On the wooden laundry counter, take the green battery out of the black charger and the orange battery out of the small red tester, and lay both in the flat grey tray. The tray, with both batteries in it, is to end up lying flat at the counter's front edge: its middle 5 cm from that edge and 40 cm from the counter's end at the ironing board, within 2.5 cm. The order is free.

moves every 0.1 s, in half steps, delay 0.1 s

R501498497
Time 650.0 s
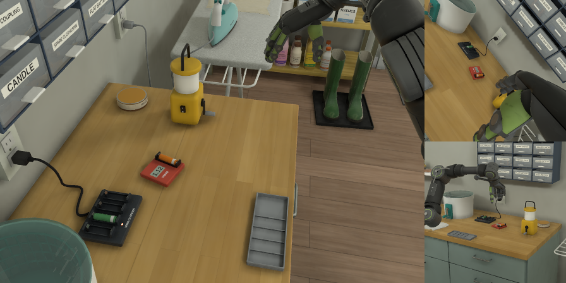C540 R547604449500600500400500493084t516498613i525600610m507602614r489602610l471598591e578567379

Ri499500500m500499500
Ri497500500m499483499r499492502l500498501
Ri495500500m499459487r498467499l501481506
Ri494500499m500453466r499447479l502457498
Ri495500499m500470463r500456457l503451476
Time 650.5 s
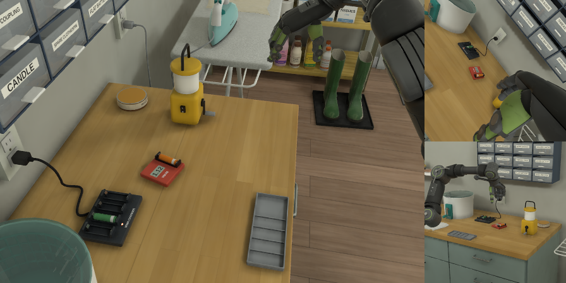C540 R547604448500600500400500493071t516498613i521600610m506571608r487578612l471585596e578567379

Rm501488471r501480457l503469463
Rm501497489l501490472
Rm500499495r501501491l500501488
Rm500500497l500500495
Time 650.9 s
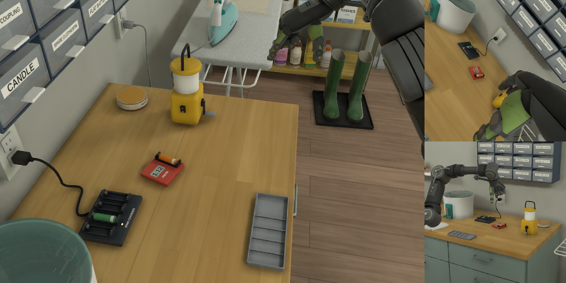C540 R547604448500600500400500493061t516498613i517600609m506550573r488546565l474544561e578567379

hold
Rm500500499e511492500
Re522484501
Rt500502500i499497501e528482500
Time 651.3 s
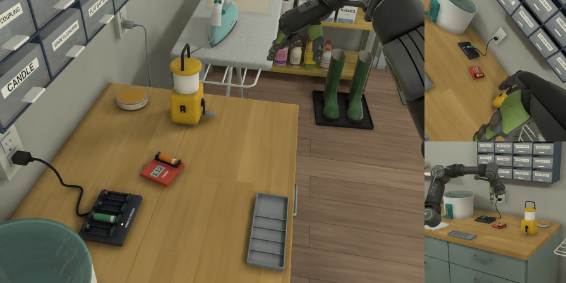C540 R547604449500600500400500493061t516498613i517600609m506550571r488546564l474544558e580566379

R500506489503494501500t500507500i500489497
R498518477503488503500t500510497i502482489
R492534460506478504500t501511492
R489544447507470506500t502512486i502491492
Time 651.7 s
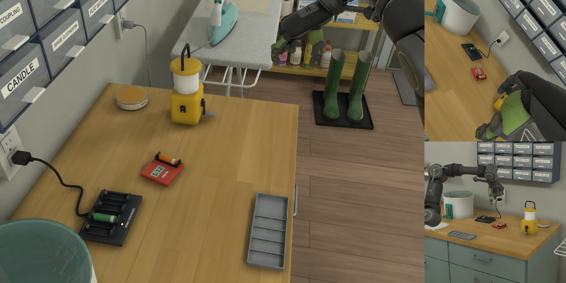C540 R547607445498600502401498484041t517509611i519582600m506550571r488546564l474544558e582565376

R490552438507466508500t502511487i501498497
R491554435507464508500t501510491i500498499
R491554435509464507500t499502501i500495499r500501499
R489556436509464507500t500498500i500499500
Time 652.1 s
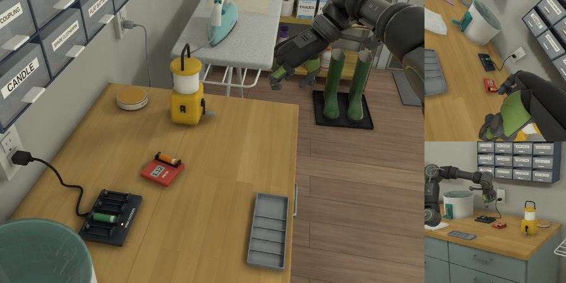C540 R544617434492600506407495463028t518520598i519579597m506550571r488546564l474544558e583565371

R489556436507464508500t500503498i500499500
R489556436507464508500t501508496i500496499m500500499r500500499l500500499e515498482
R489554436507464508500t500499499i500500501m500500501r499500500l500500501e531486491
R491554435509464507500t500501500i500501501m500500501l500500501e533484496
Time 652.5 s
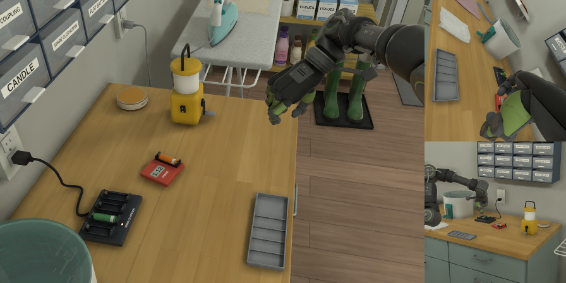C540 R541630420484598509422493438022t518524597i520575597m506550570r488547563l474544558e586565364

R491552435509464507500r500500501e525488499
R491554435507464508500i500501500e514496497
R491556435507464508500m500500499e512494504
R489554436507464508500e512492508
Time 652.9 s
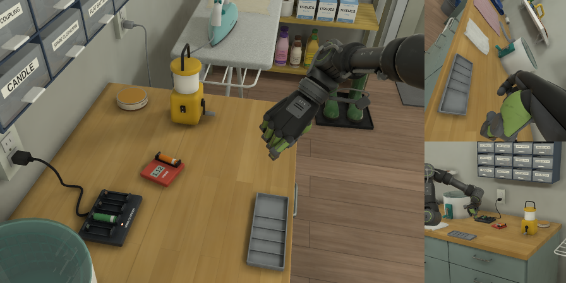C540 R539642407477597510440494420024t518524598i520577598m506550571r488546564l474544559e590564364

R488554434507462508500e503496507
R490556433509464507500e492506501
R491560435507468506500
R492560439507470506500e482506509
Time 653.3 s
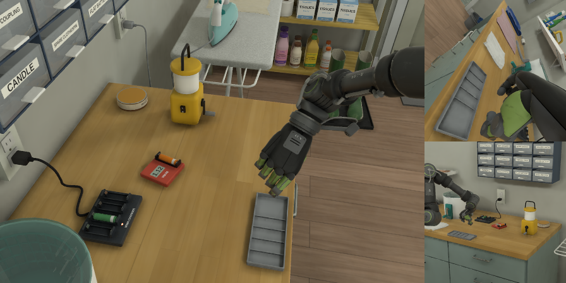C540 R537653394469595509462496408024t518524598i520577598m506550570r488547564l474544559e589564364

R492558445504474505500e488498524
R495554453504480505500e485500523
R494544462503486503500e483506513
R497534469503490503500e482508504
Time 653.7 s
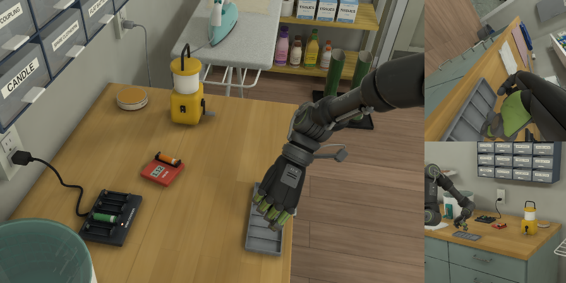C540 R535665384466594507477498403024t518524598i520577598m506550570r488547564l474544559e586565368

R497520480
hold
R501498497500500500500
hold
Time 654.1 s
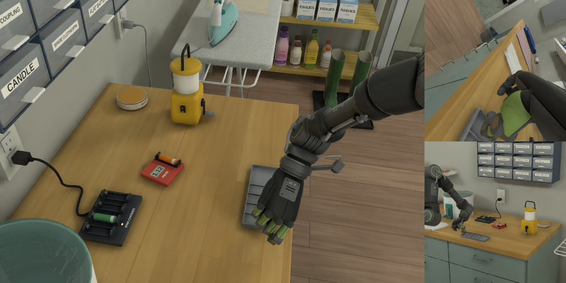C540 R535667382465593507479499402024t518524598i520577598m506550570r488547564l474544559e584565368

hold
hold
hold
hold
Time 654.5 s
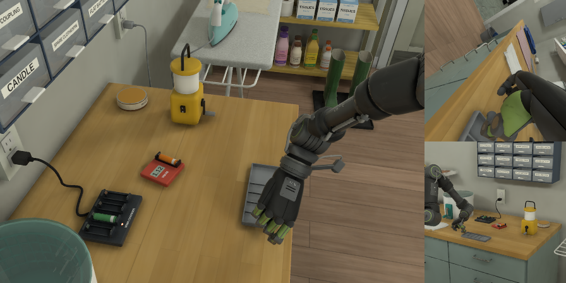C540 R535667382465593506479499402024t518524598i520577598m506550570r488547564l474544559e584565368

hold
R499498513
R497498533501500502500
R494498560500500504500
R495498579500500506500
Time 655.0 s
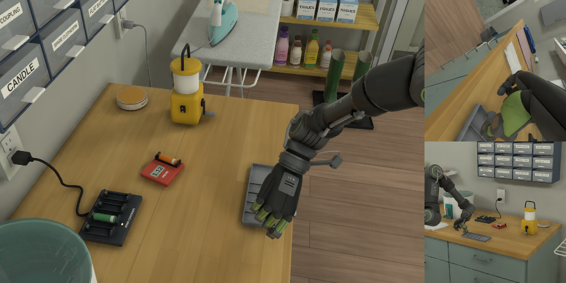C540 R534667388463593506479498402024t518524598i520577598m506550570r488547564l474544559e582566372

R495498589
R493502586501500504500
R497512565501500504500
R498524539
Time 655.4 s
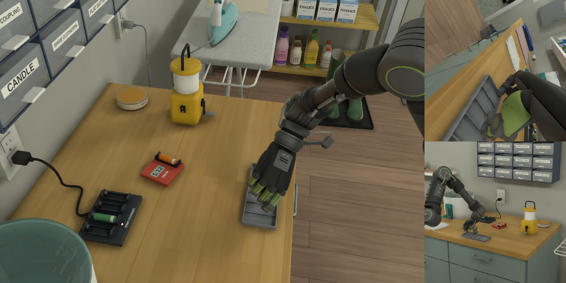C540 R533667404461592506479498402024t518524598i520577598m506550570r488547564l474544559e578568381

R500530517
R500526504
R501516497
hold
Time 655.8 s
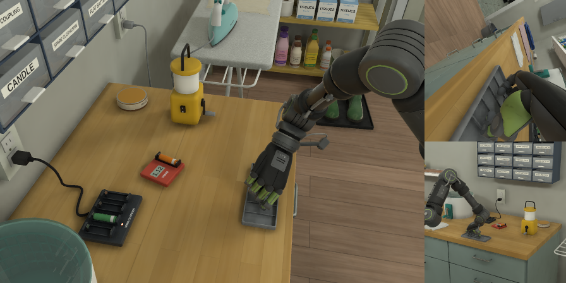C540 R533673407460591507479498402024t518524598i520577598m506550570r488547564l474544559e573572387

hold
hold
hold
Rt500505500i500495500
hold
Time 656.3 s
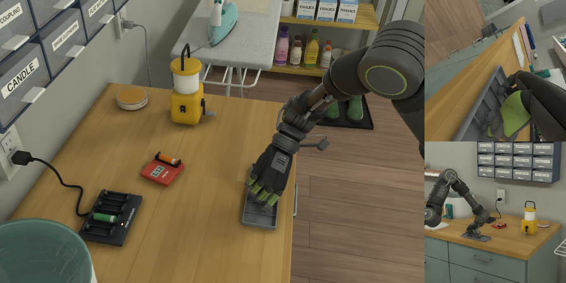C540 R533673407460591507479498402022t518525598i520576598m506550570r488547564l474544559e573571387

Ri500495500
Ri500500499
hold
Rt500502500i500501500
Rt500503500
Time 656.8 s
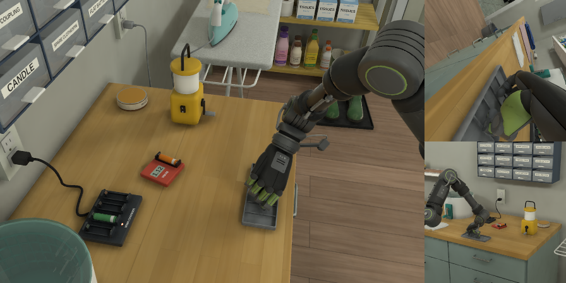C540 R533673407460591507479498402017t518529598i520573597m506550570r488547564l474544559e573571387

hold
Rt500503500
hold
Rt500500499i500497499r500500499l500500499
Rt501502498i501495499m500500498r500500498l500500498
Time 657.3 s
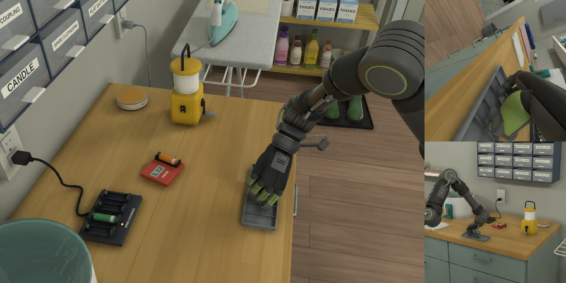C540 R533673407460591507479498402014t518532598i520574598m506550570r488547564l474544559e573571387

Rt501503497i501494498m500500497l501500498
Rr500500498l501500498
Rt501506497i501494498m500500497r500500498l501500498
Rr500500498
R507500495m500500497r500500498l500500498
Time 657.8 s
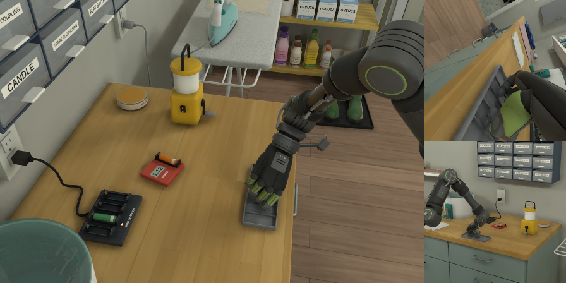C540 R533673407460591507479498402015t518530597i520573598m506550567r488547561l475544556e573571387

R517500494r500500498l500500498
R525500493
R529500491501498502500m500500498r500500498l500500498
R524500491m500500498r500500498
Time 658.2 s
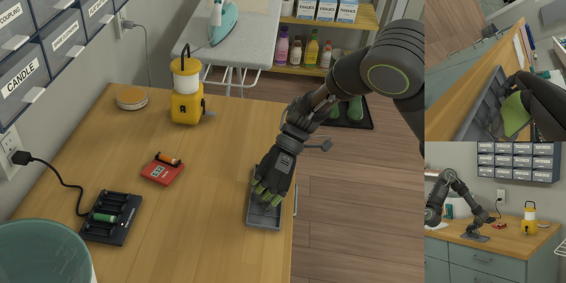C540 R536673406460591507479498402015t518530597i520573598m506550564r488547559l475544553e575570386

Rm500500498r500500498
Rm500500498r500500498l500501499
hold
hold
Rt500503499i500497499
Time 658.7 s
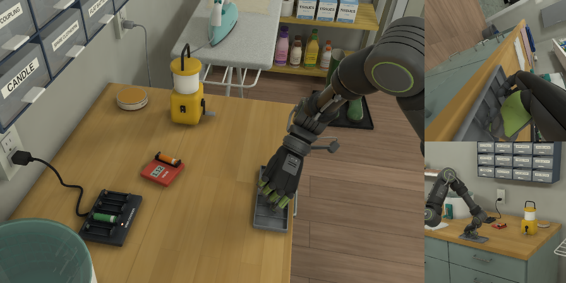C540 R538673406459591506480498402015t518530597i520573598m506550561r488547556l475545551e575570386

Rt500499500i500499500m500500501r500500501l500499500
Ri500501500
Rt500498500i500502500
Rt500498501
hold
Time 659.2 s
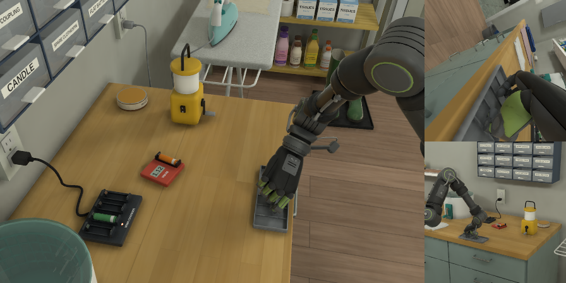C540 R538673406459591506480498402017t518529597i520574597m506550562r488547557l474544551e575570386

R502490499t500498500i500501500
R502476499
R496458501502502499500m500500502r500500502l500500502
R491440503m500500505
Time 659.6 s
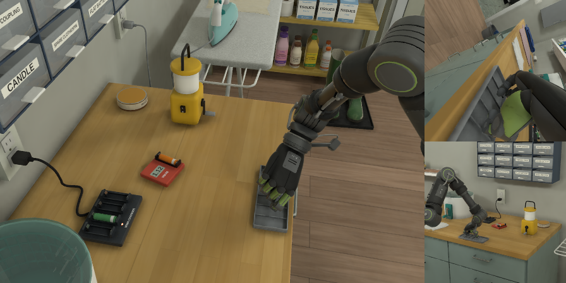C540 R538669406459591507480498402019t518527597i520575597m506550563r488547557l474544552e577568384

R468442512501506502500m500500505l500500505
R438460527500512504500m500500505r500500502e500500506
R413480541500516504500m500500504l500500502e481514524
R403490544501516504500t501499500l500500501
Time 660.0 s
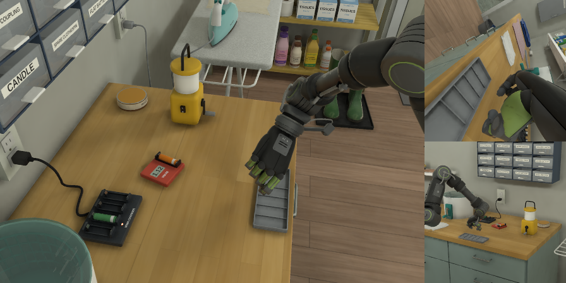C540 R530661410458590509474498403019t518527597i520575597m506550568r488546560l474544556e579567382

R403494543502518506500r500500504l500500502
R405492542502518506500m500500501
R405492544502518506500
R403492544502518506500
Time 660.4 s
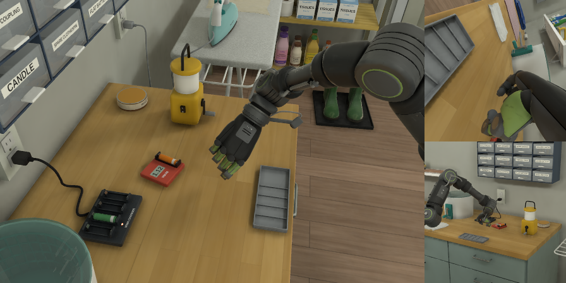C540 R507659420458589516462498408020t519526597i520575597m506550571r488546563l474544558e570574388

R403492544503520507500
R401492543503520507500
R406496541502518506500
R417506540502516506500
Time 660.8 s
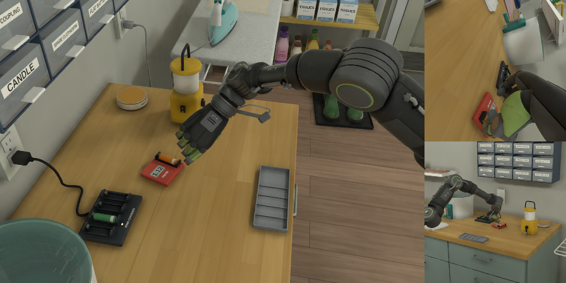C540 R488658429458588522450498413020t519526597i520575597m506550571r488546564l474544558e563584393

R435516531502512506500
R460526519
R482522509
hold
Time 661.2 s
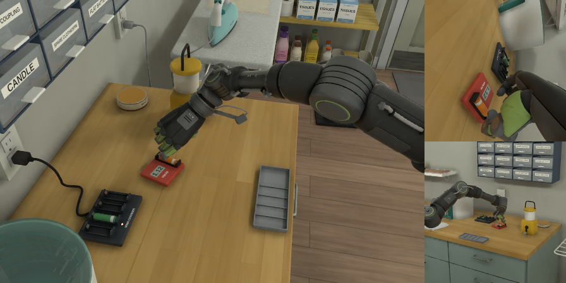C540 R478662434457587525446497416020t519526597i520575597m506550571r488546564l474544558e559593397

R500500500
hold
R501500497
hold
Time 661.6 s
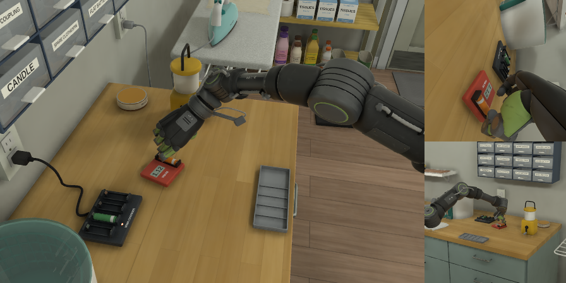C540 R477663434457587525446497416020t519526597i520575597m506550571r488546564l474544558e559593398

hold
R503498497
hold
hold
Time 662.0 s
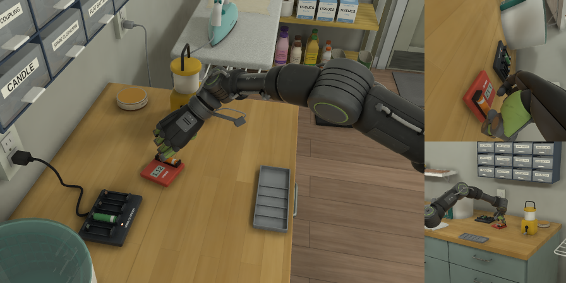C540 R478663434457587525446497416020t519526597i520575597m506550571r488546564l474544558e559593397

R504496499
hold
hold
R501504497t500502500i500497500
R501510497t499505500i500495500
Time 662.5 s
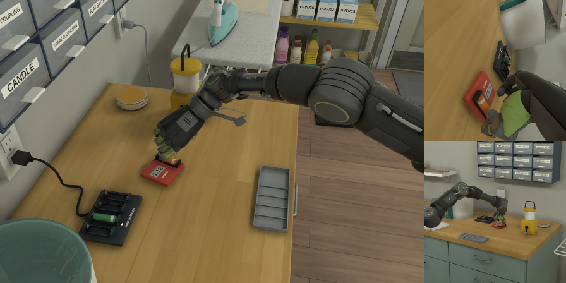C540 R478663434457587525446497416019t519526597i520574597m506550571r488546564l474544558e559593397

R501514497
R501514497t500503500i501495500
R501514497t500502500
R504514499
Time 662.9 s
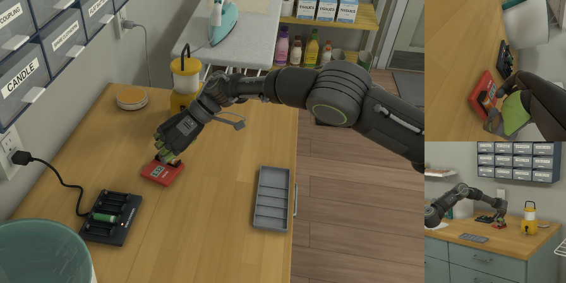C540 R478666434457587525446497416012t518531597i521568598m506550571r488546564l474544558e559594398

R504514499498500501500t500502500
R502514499t500499500i500499500
Rt500501499i500496499m500500499r500500499l500500499
Rt500501500i500499500m500501500r499500500l499500500
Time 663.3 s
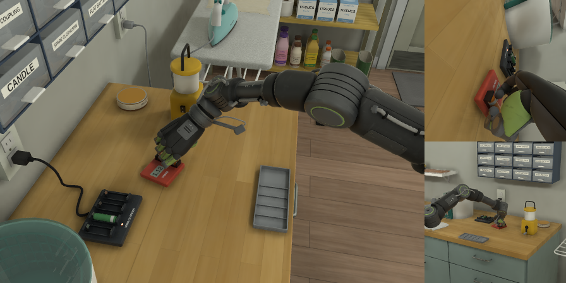C540 R478669434457587524446496416010t518532597i521567597m506550571r488546564l474544558e558596399

Rt500502499i500498499m500500499l500500499
R503498497t500501500i500501500m500500501l500500501
hold
Rt500504501i501496500r501500500
hold
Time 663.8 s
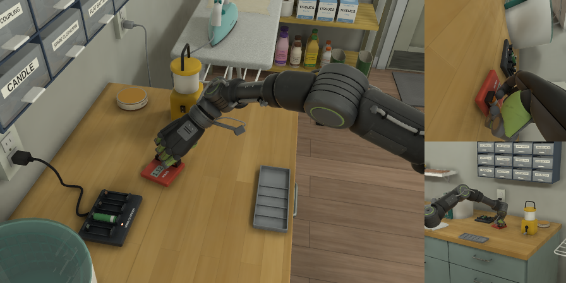C540 R478669434457587524446496416007t518534597i521565597m506550571r488546564l474544559e558596399

R501498497509500497500t500499500i500499500l500500499
R500500496522500490500t501505496i500496497m500500499r500500499
R500500496532500484500t502511493i501492495m500499497r500500498l501500498
R500500494536500482500t503515491i502489494l501500498
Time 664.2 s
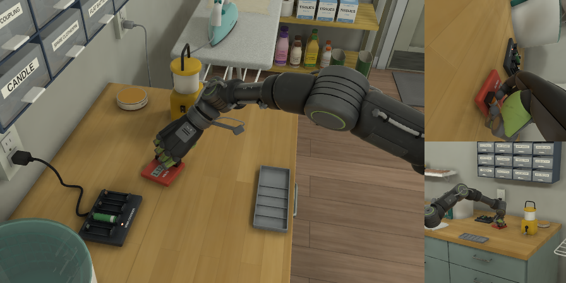C540 R478669434462586535446510416007t518534598i521564597m506550570r488547563l474544557e557595393

R500500496536500482500m500500497r500500498l501500498
R500498496534500481500t503514492i502490495m500500497r500500498l500500498
R500496496534500481500r500500498l500500498
R500494494536500482500i502490495m500500497r500500498l500500498
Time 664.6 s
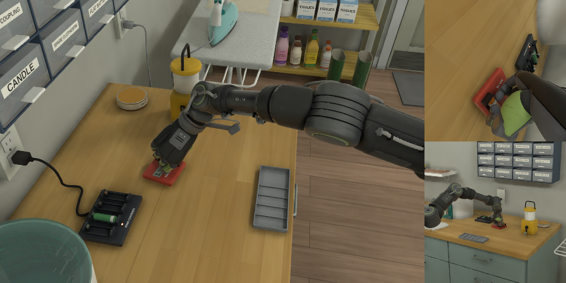C540 R478669434471580553448533421003t518537597i522562595m506549566r488547560l475544555e556596386

R500492494536500482500t503515491i502489495r500500498l500500498
R498492494536500482500t503515490m500500498r500500498l500500498
R498494494519500489500t503515491i502491497m500500498r500500498
R501498497493500503500t502512493i501493497m500500498r500500498
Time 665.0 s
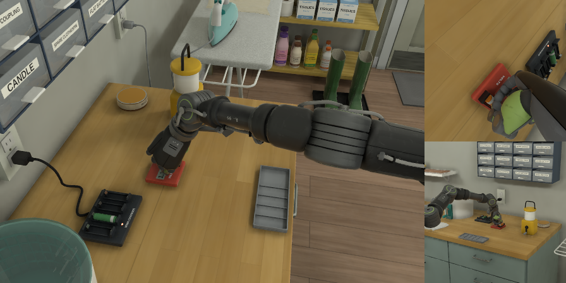C540 R477667433480568571454558432000t519543595i523555593m506549563r488547558l475544553e554601375

R503498501481500511500t501509496i501495498r500500498l500501499
Rt501507497i501496498m500501499r500501499
Rt501504499i500498499m500501501r500501500l500501500
R501500497498500501500t501503499m500500503r500500502l500500502
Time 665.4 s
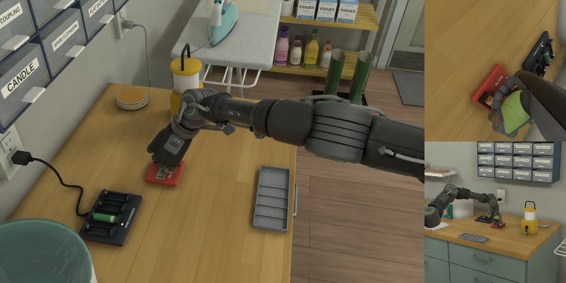C540 R477667433477572565452550428000t518543596i523556594m506550562r488547556l475545552e555599377

Ri500498499m500500504r500499503
R502500499498498501500m500499502r500500502l500500502
R503498501489494504500t501501499i500501500m500500502r500500502e503486526
R503494501477488506500t500495500i498507502m500500504r500499502l500499502
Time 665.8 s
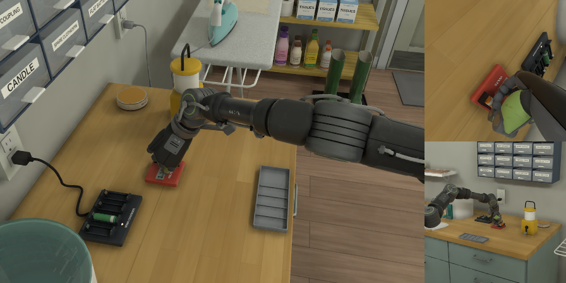C540 R477667433475574563452547426000t518543596i523556594m506550566r488547559l474545554e555598379

R503494501469484509500t500492501i498510503m500500505r500499504l500499504
R503494503470484511500t500492501i499509502m500500502
R503494501471484513500i499505501m500500502
R503494501470484511500
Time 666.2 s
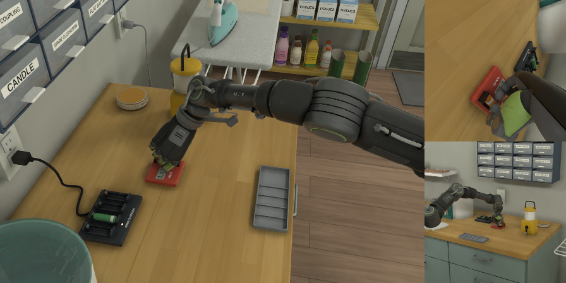C540 R477667433464583543459527413007t518535597i521566597m506550570r488546563l474544558e556596390

R503494503470484511500
R504498505470484511500
R504504505470484511500
R506510504471484509500
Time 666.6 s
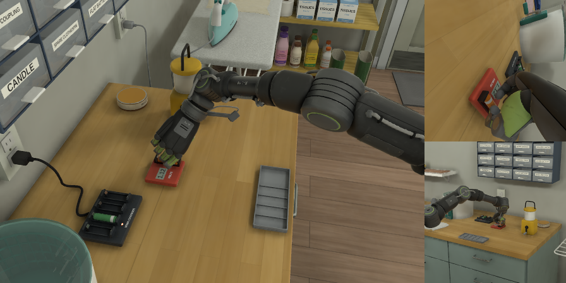C540 R477667434454587520468505405008t518534597i521567597m506549571r488546563l474544558e558601403

R505512502481490507500
R502512499
hold
R503502497
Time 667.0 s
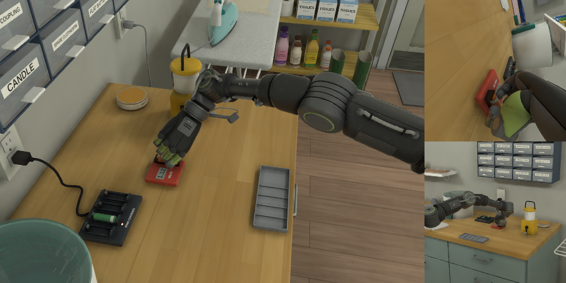C540 R477670434451587511472496404008t518534597i521567597m506549571r488546563l474544558e559606407

hold
hold
hold
R501496497t500504500i501496499
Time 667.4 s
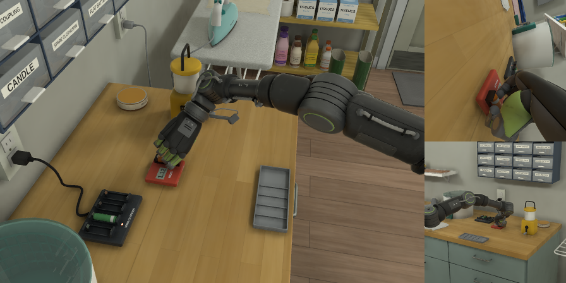C540 R478670434451587511472496404008t518534597i521567597m506549571r488546563l474544558e559606407

R500494496504500499500t500505500i501495499
R500496496516500496500t500501500i500498500
R502498493528500494500t501507496i500495498m500500499l500500499
R502498493536500493500t503514490i502490494m500500497r500500498l500500498
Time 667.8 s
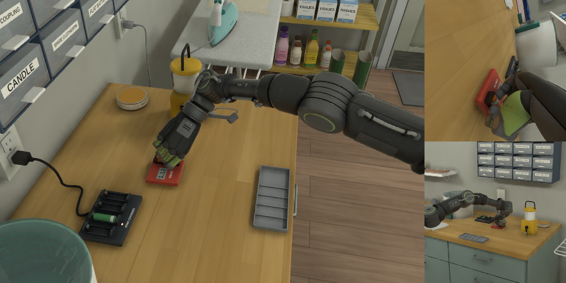C540 R477669434453586519472506404007t518535599i521565597m506549571r488546563l474544558e558603403

R502498493540500492500t504519486i503486492
R500498496540500492500m500500497r500500498l501500498
R500498496540500492500t503517489i503487493m500500497r500500498l501500498
R502496495540500492500i503486493r500500498
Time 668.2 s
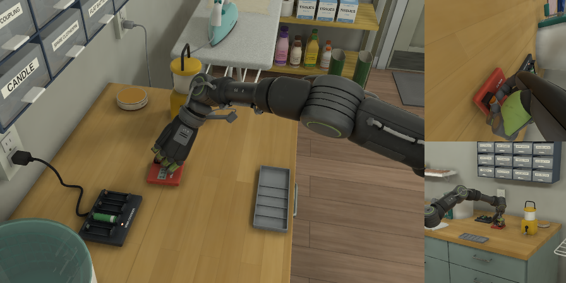C540 R477669433457581539473530408002t518538597i521563596m506550567r488546561l475544555e556599395

R502494495540500492500m500500497r500500498l500500498
R500494494540500492500t504518487i503486492r500500498l500500498
R500494494532500494500t505521486i503488494m500500498r500500498
R500496496508500499500t504519488i501492498m500500498r500500498l500500498
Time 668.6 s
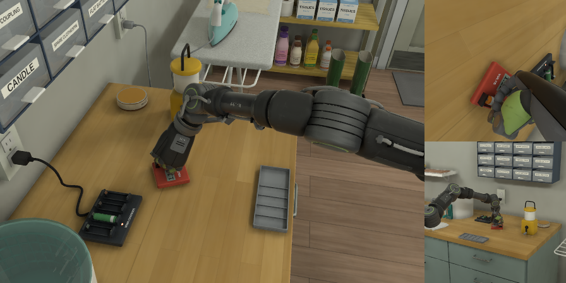C540 R477668433461569562475557421000t518542596i523555591m507550564r488546558l475544553e555598380

R502498499482500504500t504517489i501493498m500500498r500500498
R503498501481500505500t504515491i501493498
Rt505516489i501491495m500501499r499501499l500501500
Rt505515490
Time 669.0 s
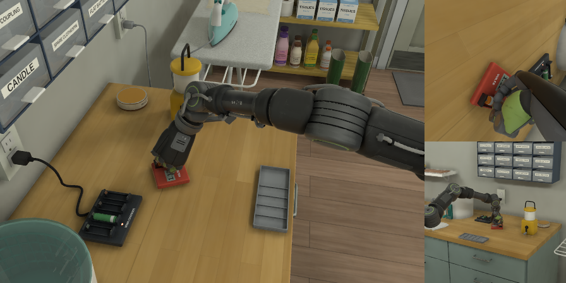C540 R477667433460573556474550417000t516543597i523555594m507550562r489546556l475544551e555597383

R499502498498500501500t505513491i501493496
Rt504510494i500495498m500500501r500501500l499501500
Rt504507496i500497499m500499503r500500501l499500501
R499498498495496504500t503506496i500498499l500500501
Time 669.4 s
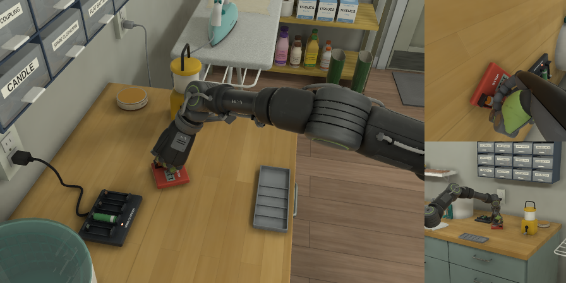C540 R477667433460573555474549417000t516543598i523555594m507550562r488547556l474545552e555597383

R497492497485490512500t502500498i499503502m500500504r500500502l500499503
R497490497477484517500t502494499i498510503m500500505r500499505
R500490500475480520500t501491500i498511503m500501505l500498503
R503494501476480522500i498510502m500500504r500500503l501499503
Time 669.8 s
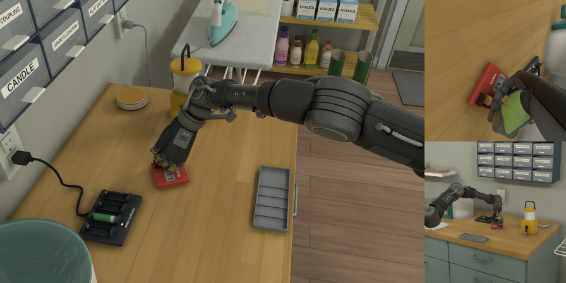C540 R476666433448575541478535409002t518538597i521563597m507550568r488546561l474544555e557595390

R503496501476480522500t500495500i499504500r500500503l500500503
R503496501474482522500
R503496501473482521500
R503498501475482520500
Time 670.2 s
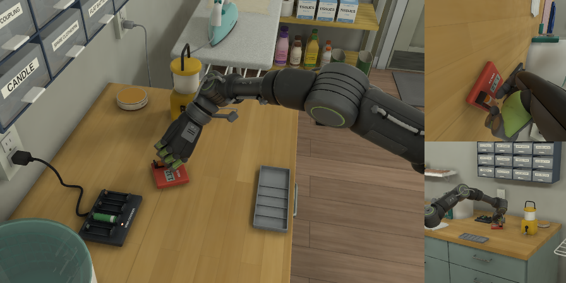C540 R476666433434572523486518403009t518534597i521567597m507550570r488546564l474543558e558596398

R503498503476480522500
R503502501476480522500
R503508501476482522500
R503514501480486516500
